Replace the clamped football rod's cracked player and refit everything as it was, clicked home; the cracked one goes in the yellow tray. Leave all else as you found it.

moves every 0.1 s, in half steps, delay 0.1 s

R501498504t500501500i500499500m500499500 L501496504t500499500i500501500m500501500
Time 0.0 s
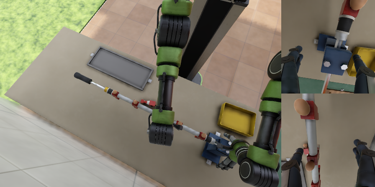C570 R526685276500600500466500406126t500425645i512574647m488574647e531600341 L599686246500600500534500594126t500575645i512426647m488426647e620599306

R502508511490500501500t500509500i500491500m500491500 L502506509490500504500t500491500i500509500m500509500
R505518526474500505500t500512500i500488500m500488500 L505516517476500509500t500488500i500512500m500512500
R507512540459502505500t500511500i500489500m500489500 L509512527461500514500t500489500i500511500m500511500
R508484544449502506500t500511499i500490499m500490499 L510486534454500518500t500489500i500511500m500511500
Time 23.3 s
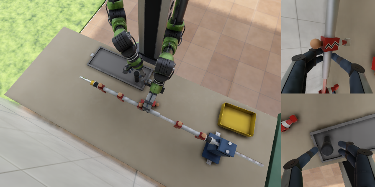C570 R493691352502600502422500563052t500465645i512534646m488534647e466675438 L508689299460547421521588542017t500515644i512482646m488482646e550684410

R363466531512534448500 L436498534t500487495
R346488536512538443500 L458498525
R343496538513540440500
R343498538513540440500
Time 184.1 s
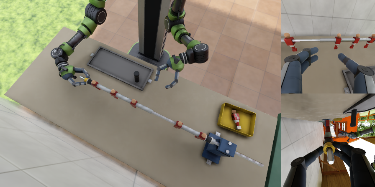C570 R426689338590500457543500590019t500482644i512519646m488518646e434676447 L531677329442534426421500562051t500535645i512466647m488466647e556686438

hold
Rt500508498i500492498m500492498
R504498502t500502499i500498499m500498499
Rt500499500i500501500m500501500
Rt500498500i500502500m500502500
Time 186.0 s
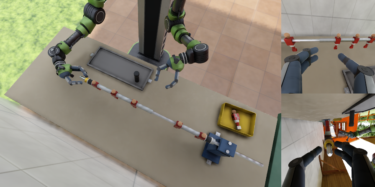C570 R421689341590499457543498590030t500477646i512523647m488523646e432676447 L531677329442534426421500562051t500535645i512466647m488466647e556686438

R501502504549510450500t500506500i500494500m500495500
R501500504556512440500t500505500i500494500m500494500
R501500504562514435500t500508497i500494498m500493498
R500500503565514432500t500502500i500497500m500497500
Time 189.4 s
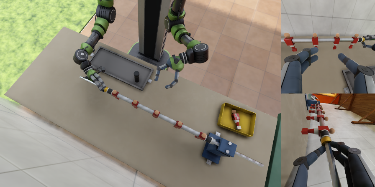C570 R451689326561477424496403525006t500486645i512514647m488505645e448681453 L531677329442534426421500562051t500535645i512466647m488466647e556686438

R529498487
Ri500486495
R526496490
hold
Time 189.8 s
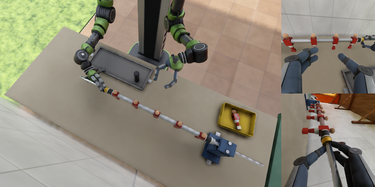C570 R451690325560477424495403525005t500488644i512516647m488502644e448681453 L530676329442534426422500562051t500535645i512466647m488466647e556686438

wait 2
R503494503t500506498i500488497m500502500
R481496515t500493501i500501499m500515502
R469496520t500478502i500516500m500530503
R465498524t500475501i500522500m500532502
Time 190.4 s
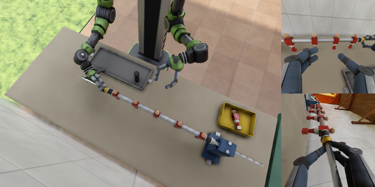C570 R451689326561478424495403525012t500484645i512516646m488510645e448681453 L532677329442534426421500562051t500535645i512466647m488466647e557686438

R467498533t500480500i500520500
R480498546497500500500t500491500
R508494571496496504500t500497500i500504500
R540488591491490514500i500501500
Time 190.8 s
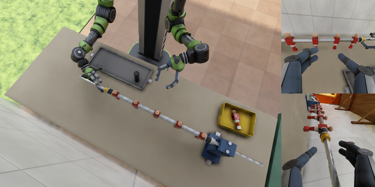C570 R446689331561478424496403525059t500461646i512538647m488537647e448683458 L531677329442534426421500562051t500535645i512466647m488466647e556686438

R569476581483476529500
R587466556473464544500
R592460530465456554500
R590464518462452559500
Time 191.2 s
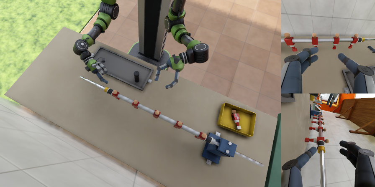C570 R457685344574482435508407536060t500461646i512538647m488538647e452685464 L531677329442534426421500562051t500535645i512466647m488466647e556686438

R583470516462452559500
R574476519461450558500
R568482521461450558500
R564486520461450558500
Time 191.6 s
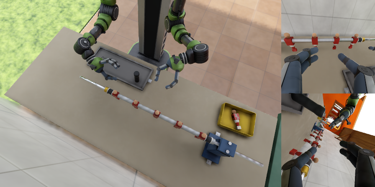C570 R471681347592499461524423559060t500461646i512538647m488538647e451683459 L531677329442534426421500562051t500535645i512466647m488466647e556686438

R561492520461450558500
R561496520461448558500
R559502520461448558500
R556504519462448556500
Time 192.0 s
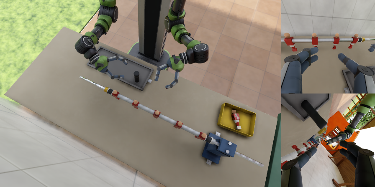C570 R482681351596525486525448582060t500461646i512538647m488538647e452682452 L531677329442534426421500562051t500535645i512466647m488466647e556686438

R547508519461448555500
R542508516461446555500
R532508511462444554500
R525504504461444552500
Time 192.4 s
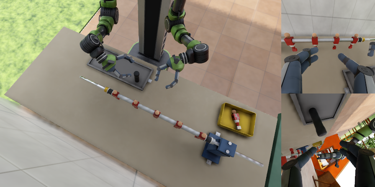C570 R489683354584554505510474596060t500461646i512538647m488538647e455680447 L531677329442534426421500562051t500535645i512466647m488466647e556686438

R520500501462444551500
R517500498461442549500
R517500498462442551500
R517502498462440551500
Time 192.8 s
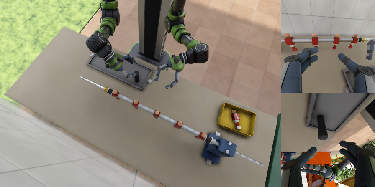C570 R492684354561578515482495598060t500461646i512538647m488538647e458677440 L531677329442534426421500562051t500535645i512466647m488466647e556686438

R517504498464440549500
R516506496464438549500
R516508496465438548500
R516508496467438547500
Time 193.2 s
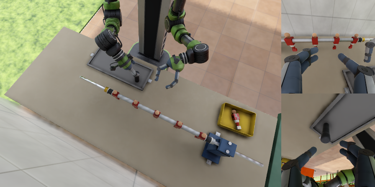C570 R494686353531594513449505586060t500461646i512538647m488538647e463675436 L531677329442534426421500562051t500535645i512466647m488466647e556686438

R514508498470442544500
R513506496474448540500
R509502498482464528500
hold
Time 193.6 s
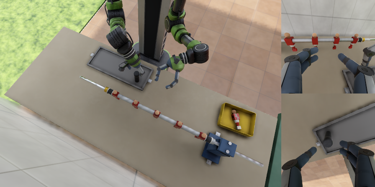C570 R496687352504600502424501564060t500461646i512538647m488538647e468674436 L531677329442534426421500562051t500535645i512466647m488466647e556686438

hold
hold
hold
hold
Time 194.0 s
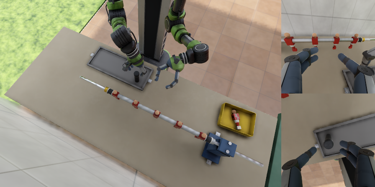C570 R497687351500600500420500560060t500461646i512538647m488538647e468674436 L531677329442534426421500562051t500535645i512466647m488466647e556686438

hold
R498500504
R497500506
hold
R498498504
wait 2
R504524504t500505500i500495500m500495500
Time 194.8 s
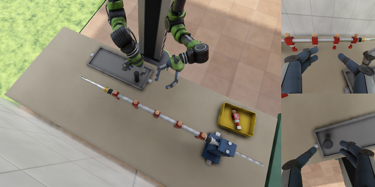C570 R496687352500600500420500560060t500461646i512538647m488538647e468674436 L531677329442534426421500562051t500535645i512466647m488466647e556686438

R507550505
R505576506500498500500t500505500i500495500m500495500
R503584503t500505500i500495500m500495500
R500588503t500505500i500495500m500495500
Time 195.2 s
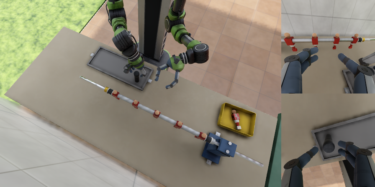C570 R497697352500600500420500560048t500467646i512533647m488532647e468676440 L531677329442534426421500562051t500535645i512466647m488466647e556686438

R500588503t500505500i500495500m500494500
R500578503t500505500i500494500m500494500
R500562503t500505500i500494500m500494500
R499538501t500505500i500494500m500494500
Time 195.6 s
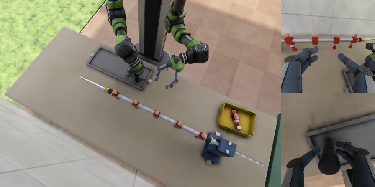C570 R497711352500600500420500560036t500473646i512526647m488525647e467678444 L531677329442534426421500562051t500535645i512466647m488466647e556686438

Rt500505500i500494500m500494500
Rt500505500i500494500m500494500
Rt500505500i500494500m500494500
Rt500505500i500494500m500494500
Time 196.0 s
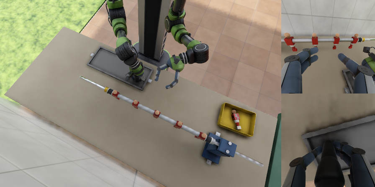C570 R497713352500600500420500560024t500478646i512520647m488519647e467679445 L531677329442534426421500562051t500535645i512466647m488466647e556686438

Rt500506498i500495498m500496498
Rt500517493i500487495m500487495
Rt500528486i500479491m500479491
Rt500530484i500476489m500476489
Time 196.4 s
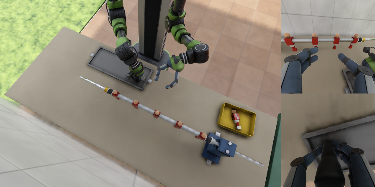C570 R497713352500600500420500560020t500481645i512518647m488518647e467679445 L531677329442534426421500562051t500535645i512466647m488466647e556686438

Ri500475489m500475489
hold
Rt500525488i500476490m500477490
R496480504500502500500t500520492i500480492m500482493
R490448504500502497500t500519492i500481492
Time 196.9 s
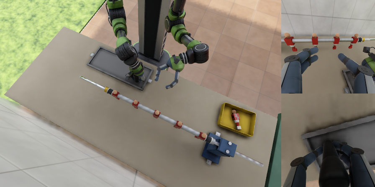C570 R497713352500600500420500560019t500482644i512519647m488517647e467679445 L531677329442534426421500562051t500535645i512466647m488466647e556686438

R460426510503510486500
R416426520507520469500
R373440530512530454500t500523490i500479491m500480492
R348454536514536444500t500526488i500476490m500478491
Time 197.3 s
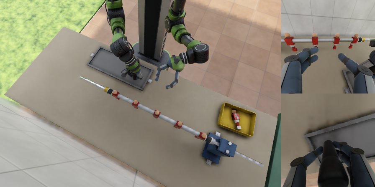C570 R490703354510599502425506565019t500482644i512519647m488517647e461679446 L531677329442534426421500562051t500535645i512466647m488466647e556686438

R340460538514538441500t500528486i500474488m500475489
R338464540513540440500
R340464538514540441500m500476489
R341466540514540441500
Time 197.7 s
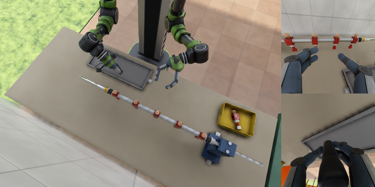C570 R464696359544590503446523581019t500482644i512518647m488517646e449681451 L531677329442534426421500562051t500535645i512466647m488466647e556686438

R341468540514538441500
R340468541514538441500
R344470531514540438500
R355474516516544434500
